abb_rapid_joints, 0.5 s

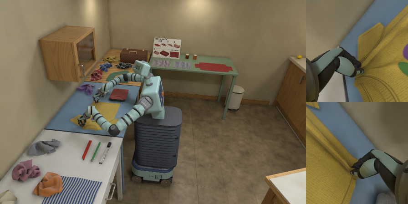R joints 82 45 -66 94 67 -87 95, 631 -98 14, 3 0 -100, 100 1 3, 0, tips 12 30 105, 18 40 105, 3 39 105. L joints 55 58 -32 98 68 -85 67, 628 277 15, 2 0 -100, -100 -1 -2, 0, tips 12 -28 105, 18 -40 105, 3 -41 106. Torso joints 149. Base. Camera -90 1699 1227, 7 -84 -54, -99 -11 5
T_ROB_R: MoveAbsJ [81.6,45.5,-65.8,94.2,67.4,-86.6,95.2], vmax, fine, tool0;
T_ROB_R: g_MoveTo 0.0;
T_ROB_R: Set_thumb [12.0,30.2,104.5];
T_ROB_R: Set_index [18.1,39.9,104.8];
T_ROB_R: Set_middle [2.8,39.5,105.2];
T_ROB_L: MoveAbsJ [54.7,57.7,-32.4,97.8,68.3,-85.4,66.9], vmax, fine, tool0;
T_ROB_L: g_MoveTo 0.0;
T_ROB_L: Set_thumb [11.9,-27.8,104.9];
T_ROB_L: Set_index [17.9,-39.7,104.7];
T_ROB_L: Set_middle [3.5,-41.0,106.2];
Set_torso [149.4];
Set_base [0.0,0.0,0.0];

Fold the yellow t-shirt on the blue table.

T_ROB_R: MoveAbsJ [84.6,48.0,-64.5,98.5,75.1,-92.8,97.5], vmax, fine, tool0;
T_ROB_R: Set_thumb [18.3,68.0,82.2];
T_ROB_R: Set_index [14.0,15.6,89.7];
T_ROB_R: Set_middle [5.0,26.1,96.6];
T_ROB_L: MoveAbsJ [56.7,61.5,-31.0,102.0,76.1,-91.4,70.2], vmax, fine, tool0;
T_ROB_L: g_MoveTo 0.6;
T_ROB_L: Set_thumb [17.9,-67.5,82.3];
T_ROB_L: Set_index [13.9,-14.8,88.7];
T_ROB_L: Set_middle [4.7,-25.9,96.7];
Set_base [0.0,0.2,0.0];
